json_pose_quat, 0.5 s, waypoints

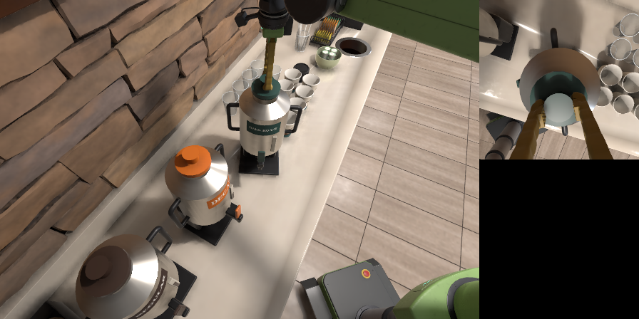R 759 410 427, 0 0 -100, 97 -25 0, 36. Camera 227 634 875, 53 -14 -83, -27 -96 -1
{"arm": {"position": [0.759, 0.410, 0.427], "rotation": [0.001, -0.790, -0.613, 0.001], "gripper": 0.036}}

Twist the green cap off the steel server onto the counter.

{"arm": {"position": [0.759, 0.410, 0.459], "rotation": [-0.001, -0.731, -0.683, 0.000], "gripper": 0.027}}
